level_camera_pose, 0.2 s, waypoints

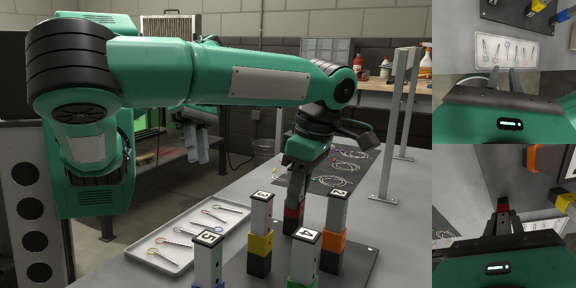R 146 271 597, -14 99 10, -54 1 -84, 29. L -34 234 712, 13 85 -51, -62 -33 -71, 23. Camera 354, 0 28 96, 100 -1 0
R537568399486599510446501416029 L491559428513585449438467429023

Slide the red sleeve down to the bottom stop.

R537569399486599510446501416000 L492559428
